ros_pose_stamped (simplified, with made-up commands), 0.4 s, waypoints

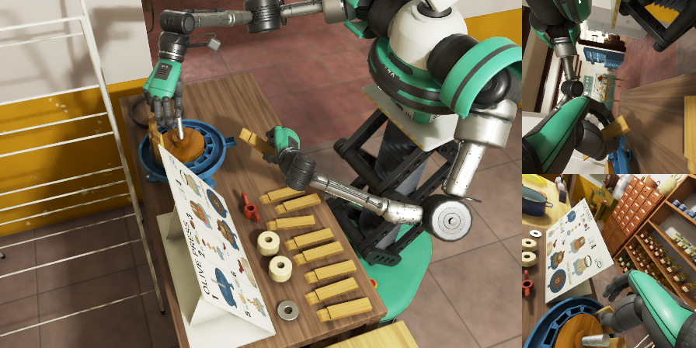R 635 -160 242, -2 8 -100, 77 63 4, 24, tips 15 27 125, 23 66 126, 6 66 126, -10 41 65, -22 39 58. L 423 -51 135, 28 -67 -68, 74 60 -29, 24, tips 15 -26 124, 23 -66 125, 6 -66 125, -10 -42 56, -22 -41 51. Base. Camera 877 710 1018, -33 -59 -74, -88 47 2
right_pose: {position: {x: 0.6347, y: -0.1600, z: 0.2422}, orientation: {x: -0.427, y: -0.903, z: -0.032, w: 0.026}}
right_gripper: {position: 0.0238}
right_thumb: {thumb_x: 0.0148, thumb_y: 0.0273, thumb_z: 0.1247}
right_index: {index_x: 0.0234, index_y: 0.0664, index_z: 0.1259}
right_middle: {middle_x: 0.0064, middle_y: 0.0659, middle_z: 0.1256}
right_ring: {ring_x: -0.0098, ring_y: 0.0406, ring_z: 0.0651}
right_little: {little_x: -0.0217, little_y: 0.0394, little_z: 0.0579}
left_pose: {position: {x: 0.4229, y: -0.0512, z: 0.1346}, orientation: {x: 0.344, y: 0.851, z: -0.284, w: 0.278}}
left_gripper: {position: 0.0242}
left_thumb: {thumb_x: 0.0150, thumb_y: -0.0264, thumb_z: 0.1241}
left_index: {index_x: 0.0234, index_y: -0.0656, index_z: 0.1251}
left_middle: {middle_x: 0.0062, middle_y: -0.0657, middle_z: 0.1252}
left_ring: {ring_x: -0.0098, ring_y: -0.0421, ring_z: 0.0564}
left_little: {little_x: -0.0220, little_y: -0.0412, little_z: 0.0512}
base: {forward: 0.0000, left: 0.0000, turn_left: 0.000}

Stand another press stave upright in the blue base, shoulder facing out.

right_pose: {position: {x: 0.5710, y: -0.1345, z: 0.2671}, orientation: {x: -0.205, y: -0.972, z: -0.087, w: 0.072}}
right_gripper: {position: 0.0241}
right_thumb: {thumb_x: 0.0150, thumb_y: 0.0272, thumb_z: 0.1247}
right_index: {index_x: 0.0234, index_y: 0.0663, index_z: 0.1259}
right_middle: {middle_x: 0.0064, middle_y: 0.0660, middle_z: 0.1256}
right_ring: {ring_x: -0.0098, ring_y: 0.0406, ring_z: 0.0661}
right_little: {little_x: -0.0207, little_y: 0.0395, little_z: 0.0593}
left_pose: {position: {x: 0.4421, y: -0.0557, z: 0.1636}, orientation: {x: 0.421, y: 0.744, z: -0.372, w: 0.361}}
left_gripper: {position: 0.0091}
left_thumb: {thumb_x: 0.0154, thumb_y: -0.0340, thumb_z: 0.1224}
left_index: {index_x: 0.0229, index_y: -0.0612, index_z: 0.1240}
left_middle: {middle_x: 0.0061, middle_y: -0.0621, middle_z: 0.1240}
left_ring: {ring_x: -0.0099, ring_y: -0.0422, ring_z: 0.0562}
left_little: {little_x: -0.0213, little_y: -0.0404, little_z: 0.0518}
base: {forward: 0.0001, left: 0.0001, turn_left: 0.000}
